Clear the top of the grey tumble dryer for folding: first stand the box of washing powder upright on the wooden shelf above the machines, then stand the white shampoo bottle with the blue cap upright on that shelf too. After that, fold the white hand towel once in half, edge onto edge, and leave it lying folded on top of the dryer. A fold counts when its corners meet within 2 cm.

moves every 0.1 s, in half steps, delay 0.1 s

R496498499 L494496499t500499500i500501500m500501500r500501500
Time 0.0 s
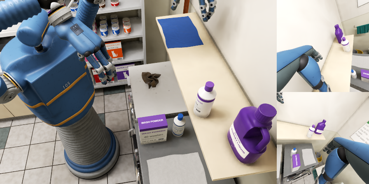C551 R442658414500600500579500439154t526483696i537667699m507668700r478668694e318609383 L554647494500600500421500561154t526517696i537333698m507332700r478331694e434617500

L482498494500502500500t500491502i500509501m500509500r500509500
L464500485500504500500t500493502i500505502m500505500r500508500
L445506473502506502500t500484504i500509502m500507500r500508500
L431510464503506503500t500496500i500504500m500505500
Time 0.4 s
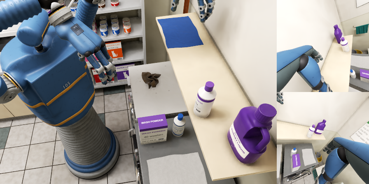C551 R442659414500600500579500439154t526483696i537667699m507668700r478668694e318609383 L551648492500600500422500562142t527508699i537340701m507339700r478340694e431617498

L421514456505508505500i500501499
R494496499 L415520451506508507500
L413524450506508507500t500501500m500501500
L415528447506508509500t500488502i500506501m500504500
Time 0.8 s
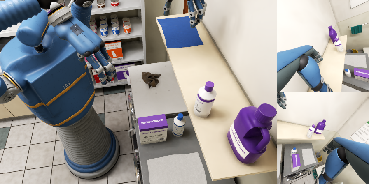C551 R442658413500600500579500439154t526483696i537667699m507668700r478668694e318609383 L540651486498600502424497565138t527506698i537342700m507343700r478342694e423616492

L414532445506508511500t499500500i500502500m500501500
L416540443505508511500t500496500i500502500m500501500
L419554438505510511500t500507498i500498499m500498500e450508468
L424570435504514509500e440486499
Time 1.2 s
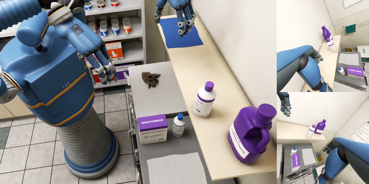C551 R442658414499600500579500439154t526483696i537667699m507668700r478668694e318609383 L527657477494600504427493568131t527502699i537345700m507345700r478342694e413618483

L436586432502516508500e444474523
L447600434501518506500e457474526
L462612437499518504500e476476532
L475618440498520502500e497474544
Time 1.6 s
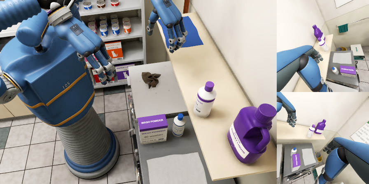C551 R442658414500600500579500439154t526483696i537667699m507668700r478668694e318609383 L516674465490599507434488575137t527507698i537344700m507344700r478342694e400614485

L483620442496520501500e512470557
L486616444494522499500e522478544
L482614447493522497500e528480543
L476610448492524493500e531484538
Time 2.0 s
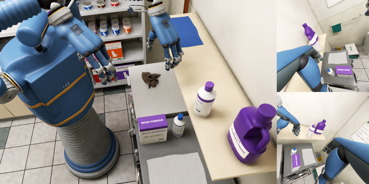C551 R442658413500600500579500439154t526483696i537667699m507668700r478668694e318609383 L514692457490599507443488581137t527507698i537344700m507344700r478342694e401611491

L470608449492524493500e532490532
L466604450492524493500e533496521
L466602450490524494500e538502512
L466602448490526494500e545504509
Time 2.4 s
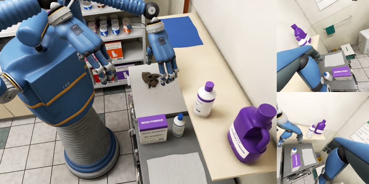C551 R442658414500600500579500439154t526483696i537667699m507668700r478668694e318609383 L510712448494600505455492589137t527507698i537344700m507344700r478342694e404609497

L466604448492526493500e552508505
L468606450492524493500
L473608451492524493500
L477610452492522493500
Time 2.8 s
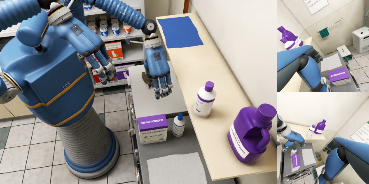C551 R442658413500600500579500439154t526483696i537667699m507668700r478668694e318609383 L505729439498600503469497595137t527507698i537344700m507344700r478342694e411610498

L483614452495522495500e591530494
L488618454495520497500e602540490
L495624458496520499500e612550486
L500628463496518499500e617558484
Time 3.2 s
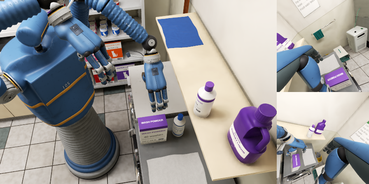C551 R442658414500600500579500439154t526483696i537667699m507668700r478668694e318609383 L503746432500600501479499598137t527507698i537344700m507344700r478342694e420613497

L503632469498514498500e615564483
L505632476
L502626481
L502614489
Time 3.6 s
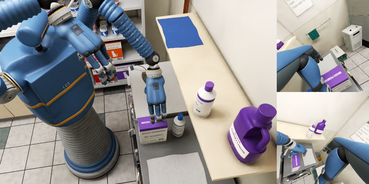C551 R442658413500600500579500439154t526483696i537667699m507668700r478668694e318609383 L503770426499600501487499599137t527507698i537344700m507344700r478342694e440624494

L501598494
L502582498e574556502
L500560502e558544504
L500534502
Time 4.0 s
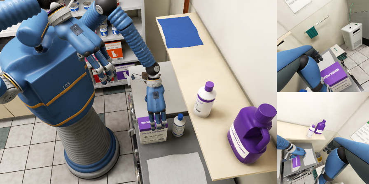C551 R442658414500600500579500439154t526483696i537667699m507668700r478668694e318609383 L503784425500600501487499599137t527507698i537344700m507344700r478342694e448630493

hold
hold
hold
hold
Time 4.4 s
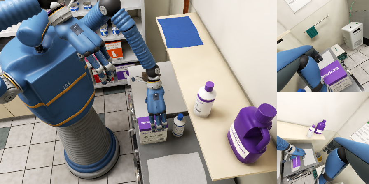C551 R442658414500600500579500439154t526483696i537667699m507668700r478668694e318609383 L504787425500600500487500599137t527507698i537344700m507344700r478342694e453632494

hold
hold
L496496501
L496494501
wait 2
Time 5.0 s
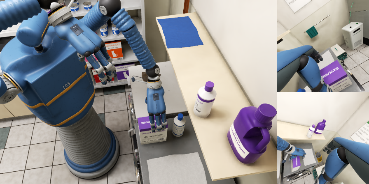C551 R442658413500600500579500439154t526483696i537667699m507668700r478668694e318609383 L504787425500600500487500599137t527507698i537344700m507344700r478342694e453632494

L496496501
hold
hold
L496520501
L496544501
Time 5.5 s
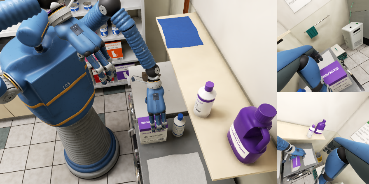C551 R442658414500600500579500439154t526483696i537667699m507668700r478668694e318609383 L504787425500600500487500599137t527507698i537344700m507344700r478342694e453632494

L497570503
L497584503
L498584502
L497578505
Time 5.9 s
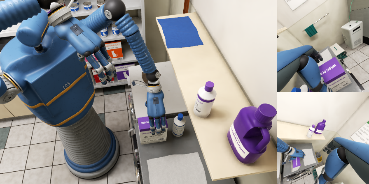C551 R442658413500600500579500439154t526483696i537667699m507668700r478668694e318609383 L504800425500600501487499599137t527507698i537344700m507344700r478342694e460640493

L497564505498500498500e548558496
L497550503e540550495
L496532501
hold
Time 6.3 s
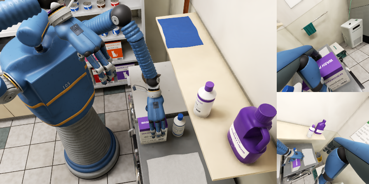C551 R442658414500600500579500439154t526483696i537667699m507668700r478668694e318608383 L504809425500600500487500599137t527507698i537344700m507344700r478342694e466647493

hold
hold
hold
hold
L496496501
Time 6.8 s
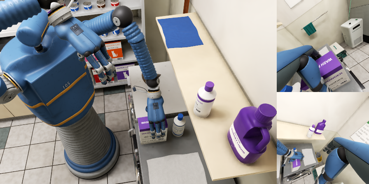C551 R442658414500600500579500439154t526483696i537667699m507668700r478668694e318608383 L504810425500600500487500599137t527507698i537344700m507344700r478342694e467648493

L494496501
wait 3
Lt500494500i500505500m500504500r500504500
Lt500493500i500506500m500505500r500505500
Lt500494500i500505500m500505500r500505500
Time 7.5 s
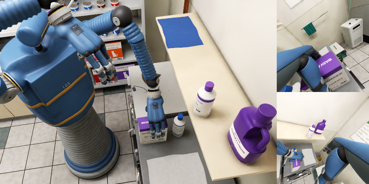C551 R442658414500600500579500439154t526483696i537667699m507668700r478668694e318608383 L504810425500600500487500599131t527503698i537347700m507346699r478345694e466648493

Lt500494500i500505500m500505500r500505500
Lt500494500i500505500m500505500r500505500
Lt500494500i500505500m500505500r500505500
Lt500494500i500506500m500505500r500505500
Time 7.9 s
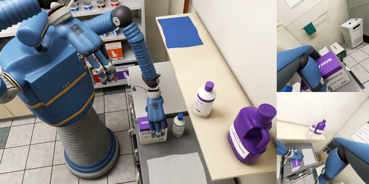C551 R442658414500600500579500439154t526483696i537667699m507668700r478668694e318608383 L504810425500600500487500599116t527495698i537354700m507353699r478351694e466648493

Lt500494500i500506500m500505500r500505500
Lt500494500i500506500m500505500r500505500
Lt500495500i500506500m500505500r500505500
Lt500495500i500506500m500505500r500505500
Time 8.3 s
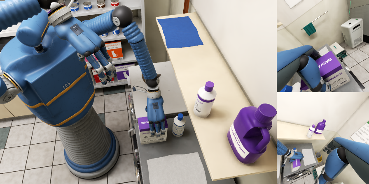C551 R442658414500600500579500439154t526483696i537667699m507668700r478668694e318608383 L504810425500600500487500599102t527488698i537361700m507359699r478358694e466648493

Lt500495500i500505500m500505500r500505500
Lt500495500i500505500m500505500r500505500
Lt500496500i500505500m500505500r500505500
Lt500501500i500505500m500505500r500505500
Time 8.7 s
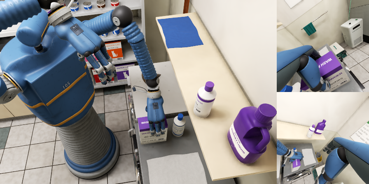C551 R442658414500600500579500439154t526483696i537667699m507668700r478668694e318608383 L504810425500600500487500599091t527483698i537368700m507365700r478364694e466648493

Li501500500m500505500r500505500
Li500499500m500505500r500505500
Lt500491500i500504500m500502500r500505500
Lt500482499i500510499m500503499r500502500
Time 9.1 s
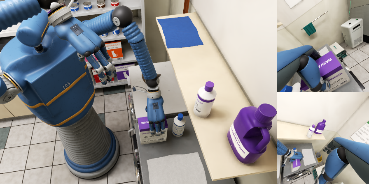C551 R442658413500600500579500439154t526483696i537667699m507668700r478668694e318608383 L504810425500600500487500599089t527484698i537368700m507370700r478370694e466648492

Lt501474498i500514499m500506499r500503500
Lt501476498r500504500
L496496501t501476498i500515499m500509499
L496494501
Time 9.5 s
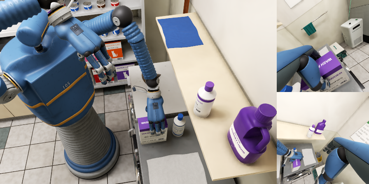C551 R442658414500600500579500439154t526483696i537667699m507668700r478668694e318608383 L504810425500600500487500599084t527480698i537370700m507370700r478370694e466648493

L496478501
L497456503r500504499
L497428505
L496404509
L492382520
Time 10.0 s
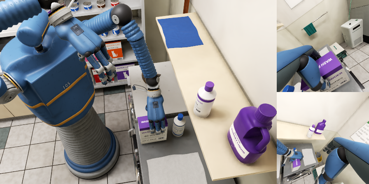C551 R442658414500600500579500439154t526483696i537667699m507668700r478668694e318608383 L504804426500600500487500599084t528481698i537371700m507371700r478371693e463641495

L490370529t499475497m500507499
L490362539
L490360545
L490358549
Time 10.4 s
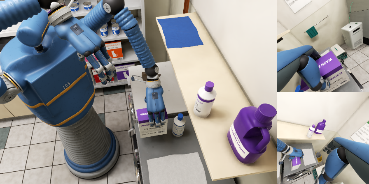C551 R442658414500600500579500439154t526483696i537667699m507668700r478668694e318608383 L503785431501600499487501599084t527481698i537371700m507371700r478371693e451627501

L490358549e408434512
L490356549
L490356549
L491356551
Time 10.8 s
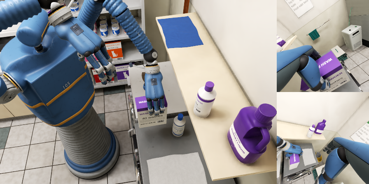C551 R442658414500600500579500439154t526483696i537667699m507668700r478668694e318608383 L502763438501600498487502599084t527481698i537371700m507371700r478371693e436615506

L491356551e411460507
L491356551e418466510
L490356549e423470511
L490356549e426474510
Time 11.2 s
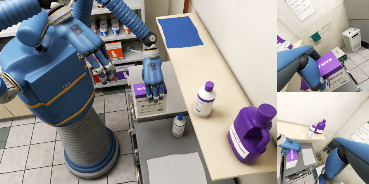C551 R442658414500600500579500439154t526483696i537667699m507668700r478668694e318609383 L501744446501600498487502599084t527481698i537371700m507371700r478371693e424609510

L490356549e433478511
L491356551e439482511
L490354549e445486512
L490356549e452488515
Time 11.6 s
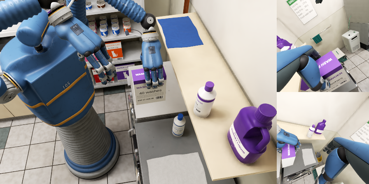C551 R442658414500600500579500439154t526483696i537667699m507668700r478668694e318609383 L500719455501600499487501599084t527481698i537371700m507371700r478371693e408602515

L490354549e457492509
L495356552e465498489
L501356553e476504475
L520362555
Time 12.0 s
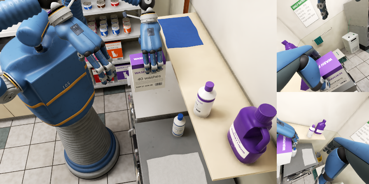C551 R442658414500600500579500439154t526483696i537667699m507668700r478668694e318609383 L499700462500600499487501599084t527481698i537371700m507371700r478371693e401601518

L541372555
L572396556e575512496
L598420556e606520487
L620450551e629528492
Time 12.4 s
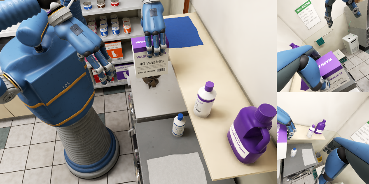C551 R442658414500600500579500439154t526483696i537667699m507668700r478668694e318609383 L504680471500600499487501599084t527481698i537371700m507371700r478371693e401601518

L631474545e642534504
L634490540e649542514
L633498538e649550518
L633500536e648560523
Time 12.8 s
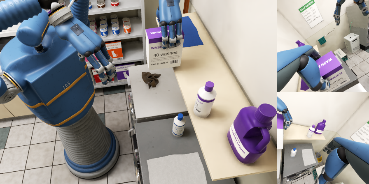C551 R442659414500600500579500439154t526483696i537667699m507668700r478668694e318609383 L525675478499600500487500599084t527481698i537371700m507371700r478371693e422605518

L632502534e651570524
L630504533e651580526
L628504533t498475497i499514499e650590528
L617504529e642598530
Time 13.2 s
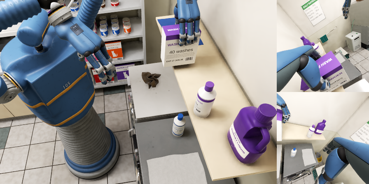C551 R442658414500600500579500439154t526483696i537667699m507668700r478668694e317609383 L550677485498600500488500599084t527481698i537371700m507371700r478371693e450618524

L604502526e632604530
L584500520e617602529
L563496517
L537494510
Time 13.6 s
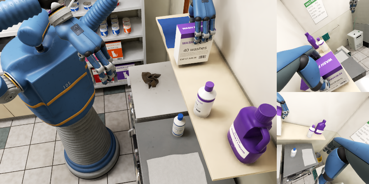C551 R442658414500600500579500439154t526483696i537667699m507668700r478668694e317609382 L568678489498600500487499599084t526481698i536371700m507371700r478371693e468632529

hold
hold
hold
hold
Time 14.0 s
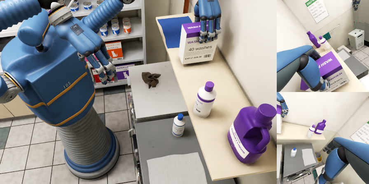C551 R442658414500600500579500439154t526483696i537667699m507668700r478668694e317609382 L572679490499600500487500599084t526481698i536371700m507371700r478371693e471635530

hold
L494506499
L494518499
L493522497
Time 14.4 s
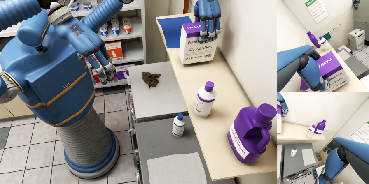C551 R442658414500600500579500439154t526483696i537667699m507668700r478668694e317609383 L572679490500600500487500599084t526481698i536371700m507371700r478371693e470634529

L493518497
L493514497
L491512498
hold
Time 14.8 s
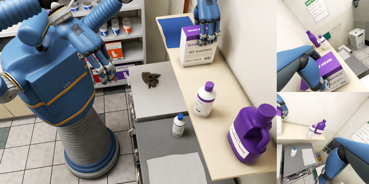C551 R442658414500600500579500439154t526483696i537667699m507668700r478668694e317609382 L572684490500600500487500599084t526481698i536371700m507371700r478371693e469633528

hold
hold
Lt501476497r501504500
hold
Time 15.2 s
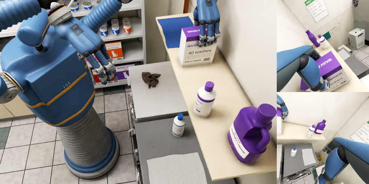C551 R442658414500600500579500439154t526483696i537667699m507668700r478668694e317609383 L572684489500600500487500599084t526480698i536371700m507370700r478370694e469633528

hold
R506518499503500495500t500508502i500492501m500492500r500492500e533520472 L492502502t500488499i500507499m500504499r500502500
R520542498507502492500t500511502i500489501m500488500r500488500e542532456 Lt499500500i500501500m500501500r499500500
R534570495512504489500i500487500m500488500r500488500 Lt500501500i500499500m500499500r500498500
R546586494513504487500t500504500i500495500m500495500r500495500 L496502499t500502500i500498500m500497500r500497500
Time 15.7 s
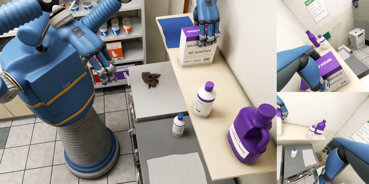C551 R445664414503600502579499438137t527493698i537655700m507656700r478657694e320612378 L572684490500600499487501599088t525483698i536369700m507369700r478369694e469633528

R554598494517504484500t500503500i500497500m500495500r500496500 Lt500503500i500497500m500496500r500496500
R558610495518506482500t500503500m500497500 Lt500507500i500492500m500492500r500493500
R560618495520506481500t500503500 Lt501515500i500485500m500486500r500486500
R562620494520506481500t500504500i500496500m500499500 L490492500t501516500i500483500m500484500r500483500
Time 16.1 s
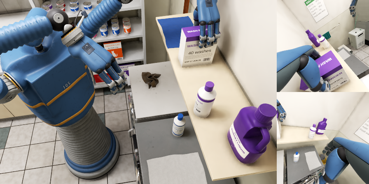C551 R454679413511599510577498436130t527496698i537652700m507652700r478653694e323616372 L572685490500600500487500599100t525488698i536363700m507362700r478363694e469634528

R562620494520506479500t500501500i500499500 L479482496
R562622494520506479500t500504500i500498500m500498500 L466468495
R562622494520506479500t500499499i500502500m500499500e556538473 L449452493t500501500
R562622494520506479500m500501500e558532485 L435440492
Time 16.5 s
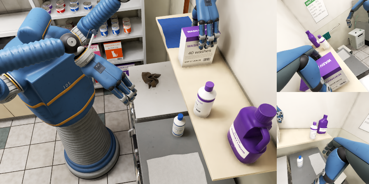C551 R468701413522595521575497433124t527500698i537650700m507651700r478653694e331623365 L569682489500600499487501599128t526502698i536349700m507349700r478348694e465630528

R562622494520508479500m500501500 L414436490
R562624494520508479500 L397436488
R562624494520508479500 L380446485e408436481
R562626494520508479500 L369458482e395436480
